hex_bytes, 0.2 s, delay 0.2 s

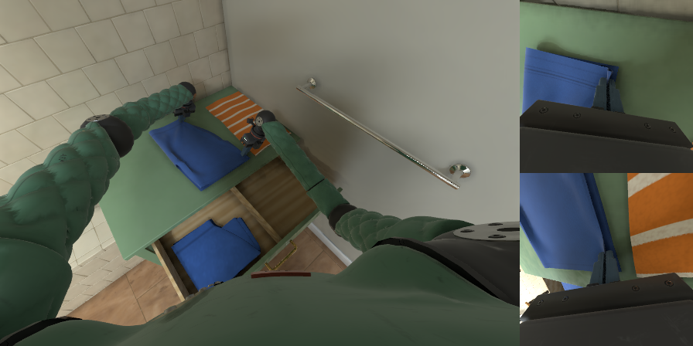R -76 763 626, -48 86 -14, 67 47 58, 2. L -431 758 858, -42 90 9, 73 28 63, 3. Base. Camera 1605, 0 83 56, 100 0 0

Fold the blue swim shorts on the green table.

7F88047DA800800800D878007FD7DD800800800D68800800800
